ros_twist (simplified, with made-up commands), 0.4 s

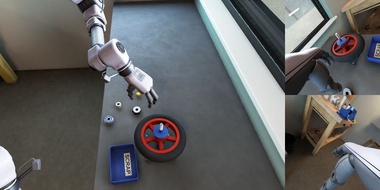R 619 68 81, 0 0 -100, 100 0 0, 96, tips 15 -12 123, 26 105 124, 5 106 125, -16 106 122, -40 102 103. L 353 491 139, 0 2 -100, -70 -71 -1, 67, tips 15 -6 124, 24 -88 126, 5 -88 125, -11 -40 66, -27 -37 59. Base. Camera 789 349 735, -60 20 -77, 34 94 -1

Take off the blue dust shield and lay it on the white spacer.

right_twist: {linear: {x: 0.000, y: 0.000, z: 0.000}, angular: {x: 0.00, y: 0.00, z: 0.00}}
right_gripper: {position: 0.096}
right_thumb: {thumb_x: 0.000, thumb_y: 0.000, thumb_z: 0.000}
right_index: {index_x: 0.000, index_y: 0.000, index_z: 0.000}
right_middle: {middle_x: 0.000, middle_y: 0.000, middle_z: 0.000}
right_ring: {ring_x: 0.000, ring_y: 0.000, ring_z: 0.000}
right_little: {little_x: 0.000, little_y: 0.000, little_z: 0.000}
left_twist: {linear: {x: 0.185, y: 0.117, z: 0.057}, angular: {x: -0.03, y: -0.01, z: 0.00}}
left_gripper: {position: 0.067}
left_thumb: {thumb_x: 0.000, thumb_y: 0.000, thumb_z: 0.000}
left_index: {index_x: 0.000, index_y: 0.000, index_z: 0.000}
left_middle: {middle_x: 0.000, middle_y: 0.000, middle_z: 0.000}
left_ring: {ring_x: 0.000, ring_y: 0.000, ring_z: 0.000}
left_little: {little_x: 0.000, little_y: 0.000, little_z: 0.000}
cmd_vel: {linear: {x: 0.000, y: 0.000}, angular: {z: 0.000}}
